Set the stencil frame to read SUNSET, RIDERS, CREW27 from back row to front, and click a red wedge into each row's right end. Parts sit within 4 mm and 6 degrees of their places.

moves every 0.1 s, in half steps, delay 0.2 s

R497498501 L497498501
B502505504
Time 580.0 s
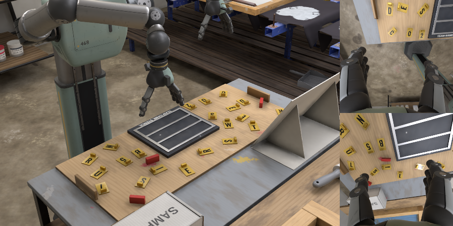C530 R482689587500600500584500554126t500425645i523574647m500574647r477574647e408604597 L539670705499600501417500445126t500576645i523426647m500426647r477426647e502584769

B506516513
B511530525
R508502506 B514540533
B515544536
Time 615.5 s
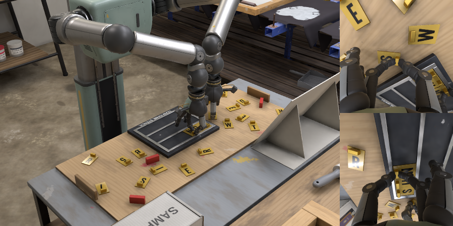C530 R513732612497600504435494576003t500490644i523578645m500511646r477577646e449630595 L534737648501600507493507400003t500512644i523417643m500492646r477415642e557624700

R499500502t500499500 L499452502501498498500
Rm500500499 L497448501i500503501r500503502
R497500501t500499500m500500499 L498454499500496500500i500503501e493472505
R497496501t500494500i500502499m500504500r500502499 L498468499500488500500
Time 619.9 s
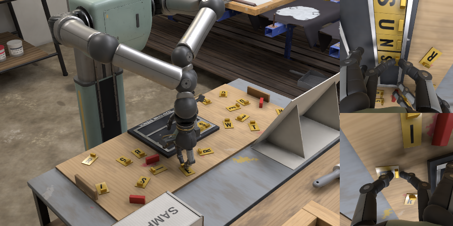C530 R501736566497600505454494588010t500486645i523602629m500513646r477603629e438634586 L506733607499600502566502425003t500512644i523422645m500492646r477422644e532630668

Rt500504500m500501500 L500500504502500501500
Rt500503499m500494498
Rt500510495i500496504m500482492r500495504
Rt500517491i500494505m500471485r500494505
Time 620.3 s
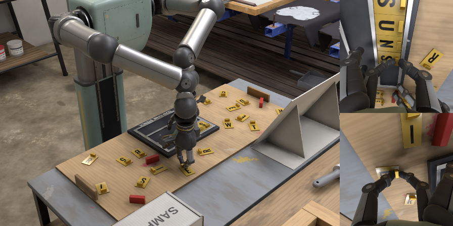C530 R501736565498600505454495588006t500489645i523602629m500513647r477603629e438634586 L506733607498600504566504425003t500512644i523422645m500492646r477422644e532631668

Rt500519489i500494505m500470482r500494505 Lt500485493m500522488
Rt500520490i500494505m500470483r500494505 L500498504t500495498m500508497
Rt500519490i500494505r500494505 L500500504t500501500m500499500
Ri500493505m500470483r500493505
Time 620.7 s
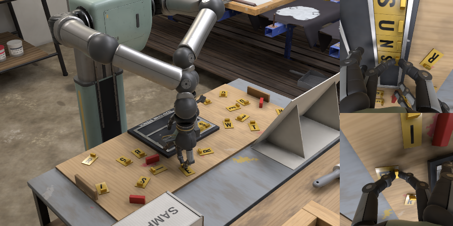C530 R501736565497600505454494588003t500490644i523596634m500511646r477596634e438634586 L506733607498600504566504425003t500513644i523422645m500492646r477422644e532631668

Rr500493504
Rr500493504 Lt500500499m500499500
Ri500496503r500493504 Lt500503500i500497499m500496500r500497499
Ri500495503r500493504 Lt500507500i500490495m500491500r500490495
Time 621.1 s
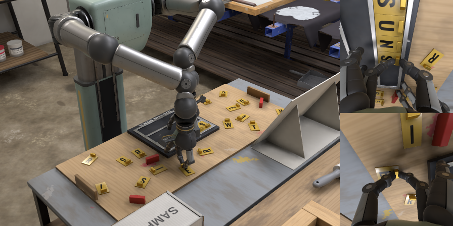C530 R501736565497600505454494588003t500490644i523589639m500511646r477588640e438634586 L506733607498600504566504425007t500515645i523422645m500490647r477422644e532631668

Ri500496502r500493503 Lt500511500i500486492m500490500r500487493
Ri500499500r500495502 Lt500510500i500486492m500492500r500486492
Ri500499501r500496502 Lt500504500i500487491r500489493
Ri500496502 Lt500499500i500489492r500490493
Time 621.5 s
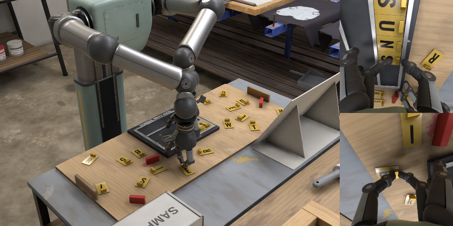C530 R501736566497600505454494588003t500490644i523585642m500511646r477579644e438634586 L506733607498600504566504425025t500524645i523410638m500481647r477410638e532631668

Ri500497501 Li500492494r500492494
R498486504i500501499 Li500495496r500494495
R498472504i500499500
R499458502i500497501
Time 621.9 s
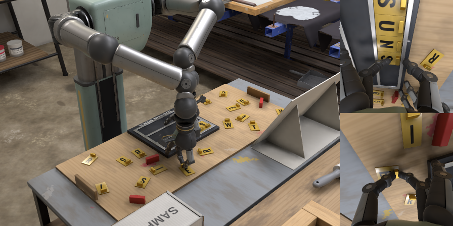C530 R501735566497600505454494588003t500490644i523583643m500511646r477578645e438634586 L506733607498600504566504425027t500523645i523398630m500479647r477399631e532631668

R499450502500502500500 L499496502r500499499
R499450502500512500500i500496502 L499488502
R498458504500524500500 L501480503
R498474504499544502500 L502472505500498500500
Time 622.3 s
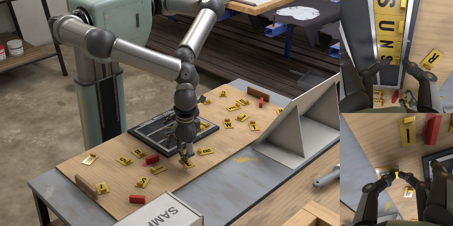C530 R501725565498600505457495590003t500490644i523580644m500511646r477578645e436629586 L506732607498600504566504425026t500523645i523398630m500479647r477398629e532631668

R498490504499566502500 L504464506500494500500
R498498504500584500500e494510495 L517464510499482502500
R497498505500592500500 L533470514498466504500
R499496515500598500500e486506491 L555482524498444504500
